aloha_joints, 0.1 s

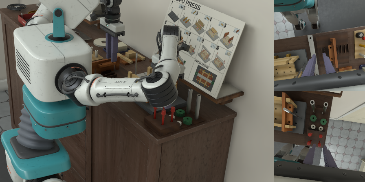R joints 128 61 -104 118 -65 99 -129, 361 -269 122, 0 0 -100, 9 -100 0, 30. L joints 127 47 -105 117 -63 90 72, 370 186 114, 1 0 -100, -9 100 0, 29. Torso joints 355. Base. Camera -438 -1458 913, 44 77 -46, 88 -48 5
[2.214, 0.824, -1.833, 2.043, -1.098, 1.573, 1.255, 0.23, 2.232, 1.073, -1.819, 2.063, -1.136, 1.725, -2.251, 0.24, 0.355, 0.000, 0.000, 0.000]

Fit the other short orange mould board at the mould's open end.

[2.221, 0.981, -1.875, 2.054, -1.151, 1.630, 1.121, 0.23, 2.232, 1.072, -1.819, 2.063, -1.136, 1.726, -2.251, 0.24, 0.355, 0.000, 0.000, 0.000]
